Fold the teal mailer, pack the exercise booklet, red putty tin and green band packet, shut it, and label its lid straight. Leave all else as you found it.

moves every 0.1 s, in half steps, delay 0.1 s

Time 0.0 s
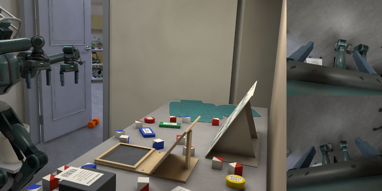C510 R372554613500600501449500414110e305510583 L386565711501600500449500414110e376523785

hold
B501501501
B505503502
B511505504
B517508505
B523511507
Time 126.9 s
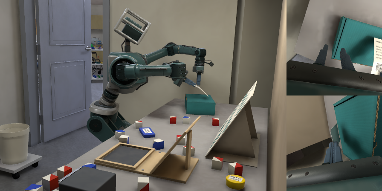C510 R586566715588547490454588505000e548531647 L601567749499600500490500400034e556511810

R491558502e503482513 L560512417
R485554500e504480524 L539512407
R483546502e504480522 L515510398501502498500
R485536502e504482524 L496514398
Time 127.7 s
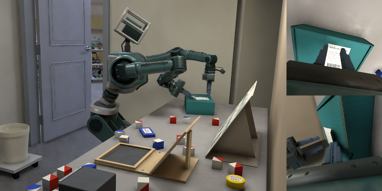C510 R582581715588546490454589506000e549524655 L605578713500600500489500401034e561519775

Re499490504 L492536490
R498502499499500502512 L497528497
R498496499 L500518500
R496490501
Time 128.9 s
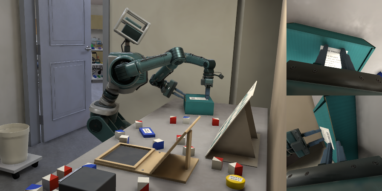C510 R569584717588546490454589505012e548515668 L604583712500600499489499401034e562521775

R504532499e505518512
R506518500e502508501 L501510504
L484510506
L465510507
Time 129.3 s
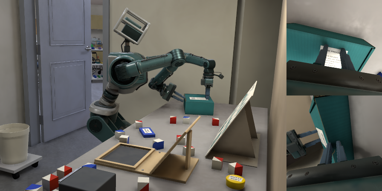C510 R569587717589545490455589505013e549517670 L603583712501600499489499401034e562521776

L444510508
L436510508e497478532
R509510498 L428510507
L426510507
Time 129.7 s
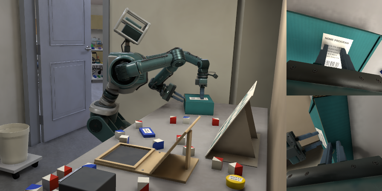C510 R569587717589545490455589505013e549517671 L592583714502600499489500401034e561517783

L430510508
L438506506
L460492504
R507508498 L484472506501502502526
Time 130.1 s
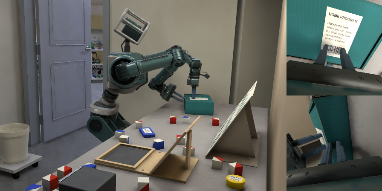C510 R569588717589545490455589505012e549517670 L580583715501600500489500401034e561514787

R492498500 L502444523
R475480501501500504540e494478507 L506428547499500502500e484464545
R474460495502500515540e484454475 L509436573e480468567
R480444488503500528540 L512454592e478480583
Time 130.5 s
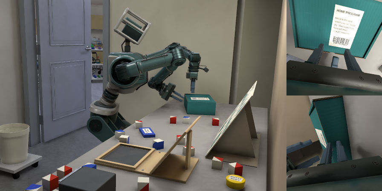C510 R566584717586550490450587506024e548513669 L582570724501600500489500401060e558508796

R486434482503500534537 L512466601e477492587
R486432482503500536500 L513470599e474494582
R487446486503500536500 L510476579
R488464493504500532500 L508484556
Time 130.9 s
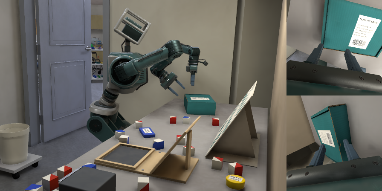C510 R563571713571570492430571508060e540503651 L584564743500600499489500401060e553507813

R493484496503500519500 L505492528
hold
R500502500499500502500
hold
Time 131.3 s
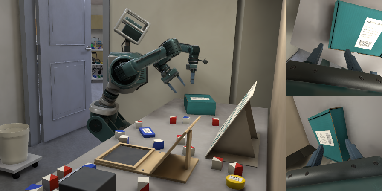C510 R562569713564577493424564508061e539502647 L585562747500600500489500401060e551507815

R500500500
hold
hold
hold
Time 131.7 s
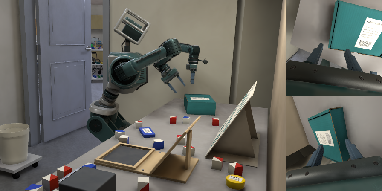C510 R562569713564577493424564508061e539502647 L585562747500600500489500401060e551507815

hold
hold
hold
hold
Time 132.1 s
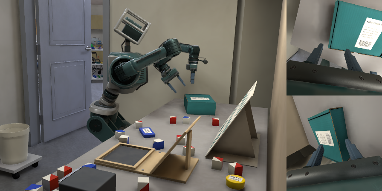C510 R562569713564577493424564508061e539502647 L585562747500600500489500401060e551507815

done
